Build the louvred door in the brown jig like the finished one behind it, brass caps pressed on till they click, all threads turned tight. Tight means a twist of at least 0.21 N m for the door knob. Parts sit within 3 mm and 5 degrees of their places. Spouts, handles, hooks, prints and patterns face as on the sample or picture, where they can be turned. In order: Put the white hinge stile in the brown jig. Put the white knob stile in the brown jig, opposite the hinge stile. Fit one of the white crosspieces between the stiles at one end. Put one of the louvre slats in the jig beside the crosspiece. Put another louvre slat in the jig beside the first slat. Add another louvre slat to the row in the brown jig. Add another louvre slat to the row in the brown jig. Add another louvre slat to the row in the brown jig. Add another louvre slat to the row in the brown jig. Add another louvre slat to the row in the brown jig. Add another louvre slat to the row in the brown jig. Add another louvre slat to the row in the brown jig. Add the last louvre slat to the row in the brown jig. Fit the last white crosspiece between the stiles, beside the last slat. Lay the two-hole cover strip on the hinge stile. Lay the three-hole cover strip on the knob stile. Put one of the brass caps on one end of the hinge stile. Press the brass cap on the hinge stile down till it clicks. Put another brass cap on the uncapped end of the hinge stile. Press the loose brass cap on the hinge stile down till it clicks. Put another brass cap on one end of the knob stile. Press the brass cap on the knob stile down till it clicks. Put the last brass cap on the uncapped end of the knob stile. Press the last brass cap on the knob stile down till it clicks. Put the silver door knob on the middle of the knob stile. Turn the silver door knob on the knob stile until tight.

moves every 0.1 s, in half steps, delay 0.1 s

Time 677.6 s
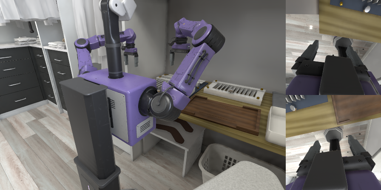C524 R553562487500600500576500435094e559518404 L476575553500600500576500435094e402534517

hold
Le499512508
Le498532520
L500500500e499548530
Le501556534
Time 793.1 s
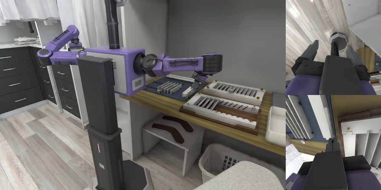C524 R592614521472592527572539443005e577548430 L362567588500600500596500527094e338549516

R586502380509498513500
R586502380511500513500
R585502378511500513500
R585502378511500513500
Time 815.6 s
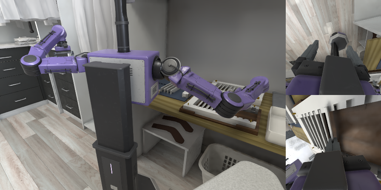C524 R627624470451579537563561452005e587582398 L361567532500600500589500546094e353549457

R487520511
hold
R496506502
hold
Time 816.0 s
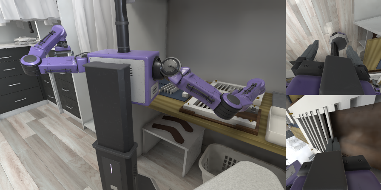C524 R625627472451579537563561452005e587584399 L361567532500600500589500546094e353549457

hold
hold
R500500500500500500514
R504496498
R513478491
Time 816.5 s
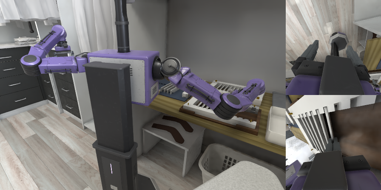C524 R625628472451579537563561452019e587585399 L361567532500600500589500546094e353549457

R523456484
R521440492498500498500
R513434507495500494500e516470503
R485444539493500491500e515478507
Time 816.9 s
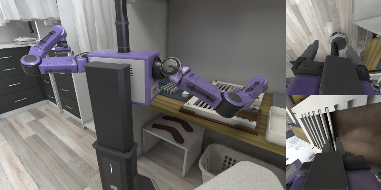C524 R628623470451579537563561452019e588581398 L361567532500600500589500546094e353549457

R458458572491500487500e513486511
R435476598489502485500e515486515
R420488612489502485500e522482524
R412496618489502485500e531470531
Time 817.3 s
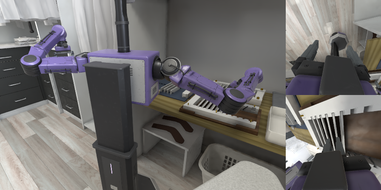C524 R623615479456584533566555449019e590578400 L361567532500600500589500546094e353549457

R410500621489502485500e540452543
R408500621489502485500
R410500621489502485500
R410500621488502483500e559336593
